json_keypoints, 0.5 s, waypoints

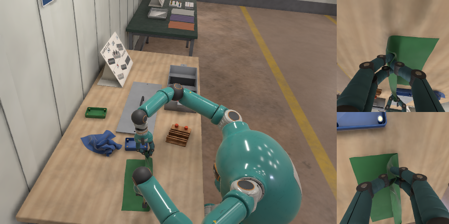R 507 -83 79, -19 -2 -98, -98 -9 19, 0, tips 0 -5 144, 12 2 145, -12 3 147. L 475 172 77, -7 -36 -93, 99 4 -9, 0, tips 0 -1 143, 12 -6 149, -12 5 143. Base. Camera 421 941 1087, 0 -81 -58, -99 -6 8
{"right": {"points": [529.4, -80.2, 197.0, 516.5, -81.7, 77.3, 496.9, -83.4, 81.1], "thumb": [0.0, -4.7, 144.1], "index": [11.5, 1.9, 144.7], "middle": [-11.5, 2.6, 146.5]}, "left": {"points": [483.4, 215.0, 189.0, 485.0, 172.2, 76.5, 465.1, 171.4, 78.3], "thumb": [0.0, -0.8, 143.4], "index": [11.5, -6.1, 148.8], "middle": [-11.5, 5.2, 142.8]}, "base": [0.0, 0.0, 0.000]}

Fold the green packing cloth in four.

{"right": {"points": [570.6, -76.0, 175.8, 547.8, -78.9, 57.6, 528.7, -81.1, 63.0], "thumb": [0.0, 21.7, 126.8], "index": [11.5, -17.0, 134.1], "middle": [-11.5, -21.0, 132.8]}, "left": {"points": [521.2, 233.7, 162.0, 513.9, 176.5, 56.3, 494.2, 176.2, 59.7], "thumb": [0.0, -25.0, 125.9], "index": [11.5, 20.9, 133.1], "middle": [-11.5, 19.0, 134.7]}, "base": [0.0, -0.2, 0.000]}
